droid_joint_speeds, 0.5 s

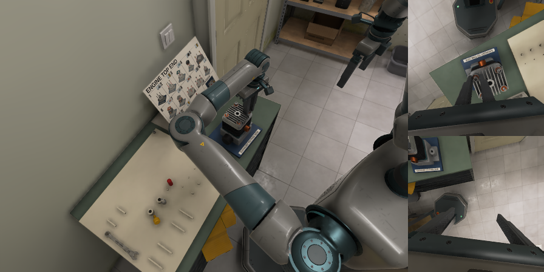R joints 159 -16 130 133 35 51 109, 354 -401 327, 0 0 -100, 0 -100 0, 128. L joints 92 7 -84 93 -88 96 -93, 558 -74 190, 0 0 -100, -1 100 0, 21. Torso joints 742. Base. Camera 168 412 988, 44 -27 -86, -62 -78 -6

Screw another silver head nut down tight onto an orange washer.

[0.00, 0.00, 0.00, 0.00, 0.00, 0.00, 0.00, 0.00, 0.03, 0.01, -0.04, 0.00, 0.04, -0.05, 1.89, 0.83, 0.000, 0.000, 0.000, 0.000]
